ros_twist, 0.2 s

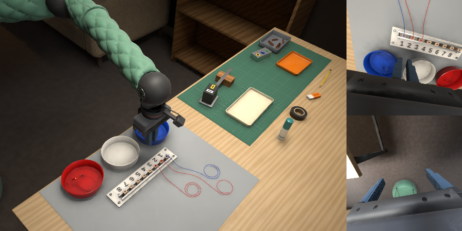R 832 -179 150, 0 0 -100, 0 -100 0, 110. L 973 467 76, -1 0 -100, -8 -100 0, 12. Camera 1343 -24 819, -37 60 -71, 80 60 9

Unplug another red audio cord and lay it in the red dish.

right_twist: {linear: {x: -0.002, y: -0.006, z: 0.001}, angular: {x: 0.00, y: 0.00, z: 0.00}}
right_gripper: {position: 0.110}
left_twist: {linear: {x: 0.167, y: -0.121, z: -0.025}, angular: {x: 0.00, y: 0.00, z: 0.00}}
left_gripper: {position: 0.012}
